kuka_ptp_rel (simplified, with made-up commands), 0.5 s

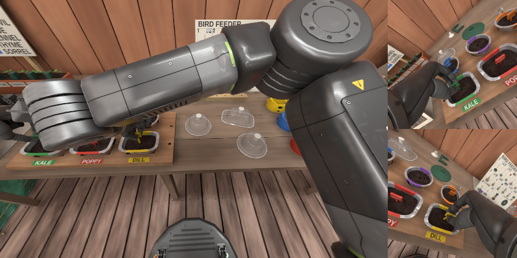R joints 126 -9 -93 100 75 -93 115, 413 156 90, 6 5 -100, 99 -11 6, 1, tips 15 37 124, 24 51 126, 6 53 125, -10 43 56, -22 42 51. L joints 115 100 -84 120 88 -71 17, 413 442 87, 3 -3 -100, -100 8 -3, 1, tips 15 -39 124, 24 -55 125, 6 -54 124, -10 -43 56, -22 -42 51. Torso joints 162. Base. Camera 174 0 394, 63 -4 -77, -4 -100 1

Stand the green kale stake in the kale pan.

R: PTP_REL {A1 -2.76, A2 -0.40, A3 -1.48, A4 1.23, A5 -3.05, A6 0.01, A7 2.10}
R: GRIP(0.1)
R: SET_thumb({thumb_x -0.7, thumb_y -1.0, thumb_z 0.5})
L: PTP_REL {A1 -1.86, A2 1.11, A3 -1.99, A4 0.88, A5 -1.30, A6 3.58, A7 -0.06}
L: GRIP(0.0)
L: SET_thumb({thumb_x 0.2, thumb_y 1.1, thumb_z 0.8})
L: SET_middle({middle_x 0.3, middle_y -0.6, middle_z 1.0})
